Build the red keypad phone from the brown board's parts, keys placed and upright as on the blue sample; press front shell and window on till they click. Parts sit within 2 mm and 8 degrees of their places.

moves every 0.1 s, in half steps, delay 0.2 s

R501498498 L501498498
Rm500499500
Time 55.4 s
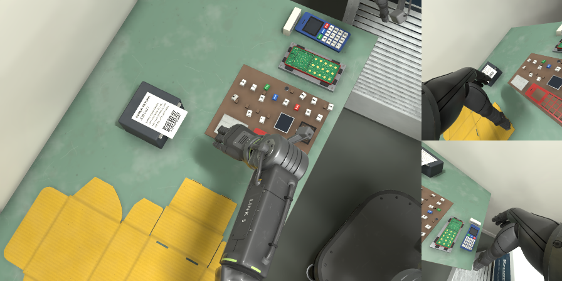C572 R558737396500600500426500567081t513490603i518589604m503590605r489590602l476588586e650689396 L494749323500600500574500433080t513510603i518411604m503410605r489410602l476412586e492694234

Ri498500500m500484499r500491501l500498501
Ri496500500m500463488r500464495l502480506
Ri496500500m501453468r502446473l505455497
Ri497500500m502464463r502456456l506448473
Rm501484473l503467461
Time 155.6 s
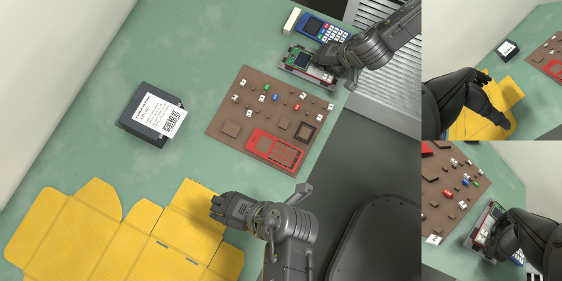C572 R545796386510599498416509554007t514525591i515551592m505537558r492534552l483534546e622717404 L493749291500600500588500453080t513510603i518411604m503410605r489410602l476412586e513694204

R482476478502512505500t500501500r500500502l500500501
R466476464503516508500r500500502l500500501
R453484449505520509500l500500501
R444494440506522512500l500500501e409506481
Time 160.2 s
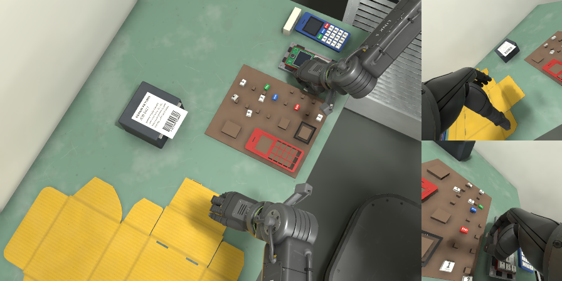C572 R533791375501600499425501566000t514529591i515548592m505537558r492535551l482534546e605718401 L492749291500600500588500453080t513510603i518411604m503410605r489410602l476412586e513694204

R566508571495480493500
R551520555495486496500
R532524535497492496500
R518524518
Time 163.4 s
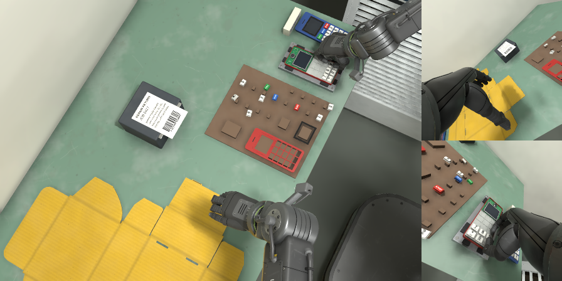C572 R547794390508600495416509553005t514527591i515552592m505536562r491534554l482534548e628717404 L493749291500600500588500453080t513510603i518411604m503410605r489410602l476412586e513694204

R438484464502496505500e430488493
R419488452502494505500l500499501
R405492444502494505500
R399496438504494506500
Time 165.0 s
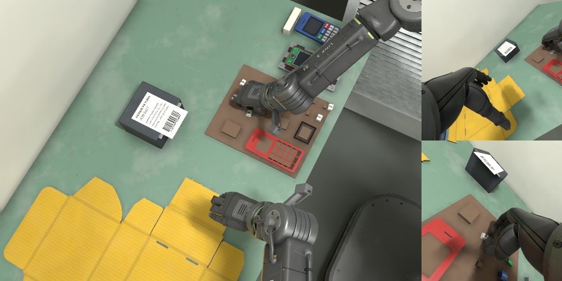C572 R496797362499600501410499544005t514527591i515552592m505536562r491533556l482533550e579722386 L492749291500600500588500453080t513510603i518411604m503410605r489410602l476412586e513694204

hold
R499506497
R498512495
R498516495
R502514496
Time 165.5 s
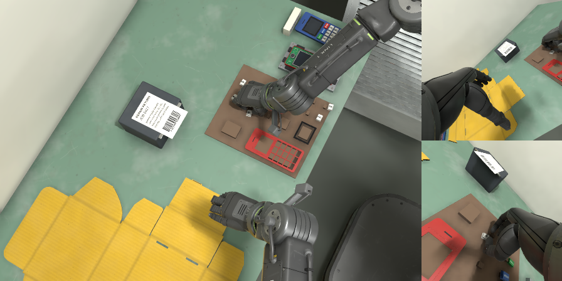C572 R496797362499600501410498544005t514527591i515552592m505536562r491533556l482533550e579723385 L493749291500600500588500453080t513510603i518411604m503410605r489410602l476412586e513694204

R504510497
R503504499
hold
hold
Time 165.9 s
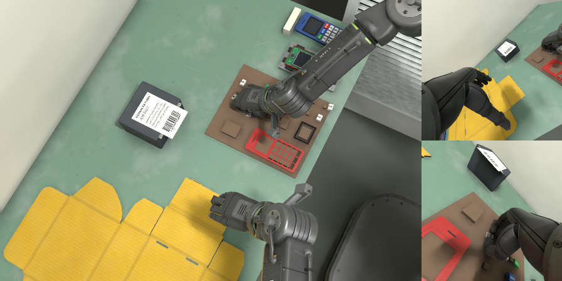C572 R496800361499600501410498544005t514527591i515552592m505536562r491533556l482533550e578725384 L492749291500600500588500453080t513510603i518411604m503410605r489410602l476412586e513694204

Rt500502500i500496500
Rt500505500i501494500
hold
Ri501494499
Rt500500499i500497498
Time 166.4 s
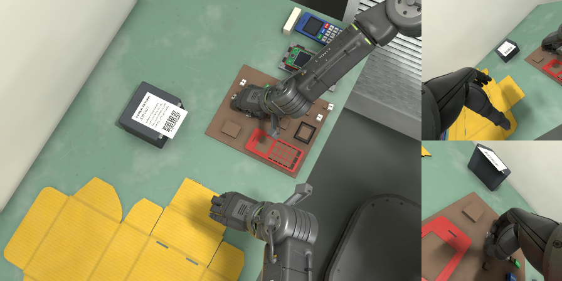C572 R496800361498600501410498544002t514529591i515550592m506536562r491533556l482533550e578725384 L492749291500600500588500453080t513510603i518411604m503410605r489410602l476412586e513694204

Rt501501498i501496497m500500498r500500498l500500498
Rm500500497
R503496499t501503498r500500497l500500498
R503490499t500504499i500497499m500500498l500500498
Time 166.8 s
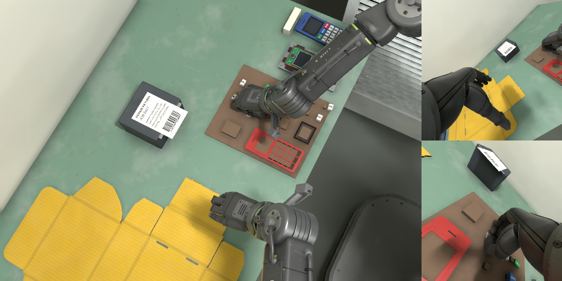C572 R496800361498600501410498544001t514529591i515547592m506536562r491533555l482533550e578725384 L493749291500600500588500453080t513510603i518411604m503410605r489410602l476412586e513694204

R502480501e499486502
R502474501e501480503
R503480499m500500499r500501499
R503486499
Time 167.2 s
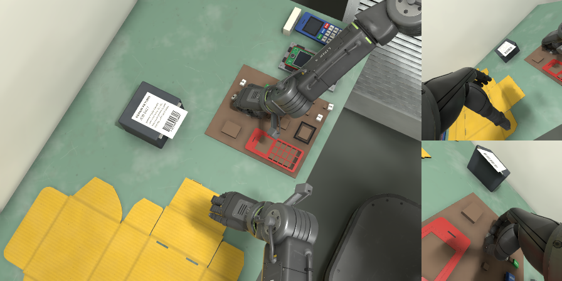C572 R496799361498600501410498544001t515529591i515547592m506536559r491533553l482533547e578724385 L493749291500600500588500453080t513510603i518411604m503410605r489410602l476412586e513694204

hold
hold
hold
R509488504498502499500
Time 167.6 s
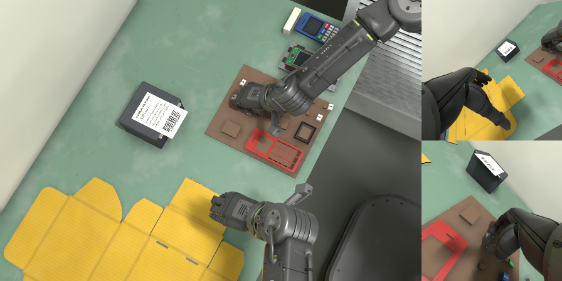C572 R496796361498600501410498544000t515529591i515547592m506536558r491534552l482533547e579722385 L493749291500600500588500453080t513510603i518411604m503410605r489410602l476412586e513694204

R520476509499502497500
R542468522497504496500
R563468535498506495500
R587472546496506494500e569474551
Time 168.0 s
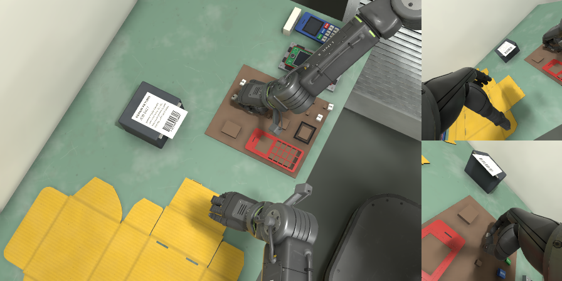C572 R498794362499600500411499545000t515529591i515547592m506536558r491534552l482533547e580721386 L492749291500600500588500453080t513510603i518411604m503410605r489410602l476412586e513694204

R603476554496506494500e584474551
R612484558496506494500e598480554
R614490559497506492500e604484547
R612500558497506492500e604492538
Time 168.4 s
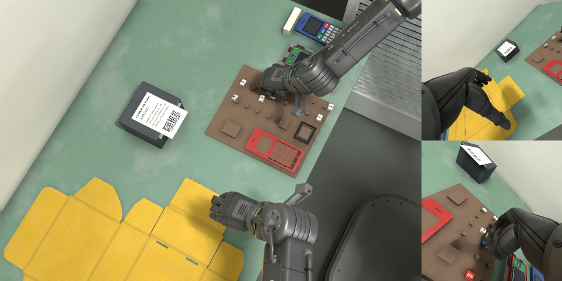C572 R513789370502600498412502548000t515529591i515547592m506536558r491534552l482533547e591716394 L493749291500600500588500453080t513510603i518411604m503410605r489410602l476412586e513694204

R607508555495506491500e601498530 Le499504502
R591514546496506494500e584508523
R571518536498504495500e566506516
R549524523e540510508
